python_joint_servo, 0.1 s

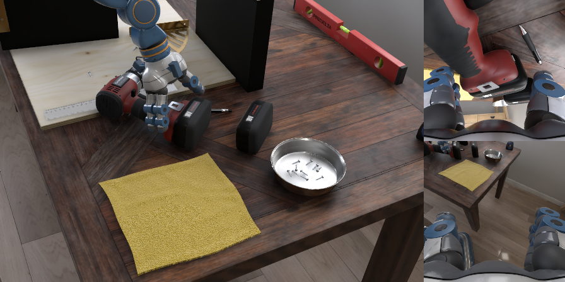R joints 2 20 -4 139 91 40 -77, 393 -34 947, 34 81 -49, 94 -33 10, 115, tips 0 -72 116, 15 70 117, -15 70 117. L joints 103 36 53 97 -26 34 -157, 304 604 834, 40 -5 -91, 30 95 8, 115, tips 0 72 116, 15 -70 118, -16 -70 118. Torso joints 107. Camera 642 -267 1546, -21 72 -66, 95 32 4
right.servo_j([0.040, 0.358, -0.064, 2.430, 1.585, 0.691, -1.344])
right.gripper.move(0.115)
right.move_thumb(0.000, -0.072, 0.116)
right.move_index(0.015, 0.070, 0.117)
right.move_middle(-0.015, 0.070, 0.117)
left.servo_j([1.798, 0.631, 0.922, 1.696, -0.453, 0.601, -2.746])
left.gripper.move(0.115)
left.move_thumb(0.000, 0.072, 0.116)
left.move_index(0.015, -0.070, 0.118)
left.move_middle(-0.016, -0.070, 0.118)
torso.move(0.107)

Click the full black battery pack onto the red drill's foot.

left.servo_j([1.765, 0.637, 0.888, 1.708, -0.482, 0.559, -2.720])
left.move_thumb(0.000, 0.071, 0.116)
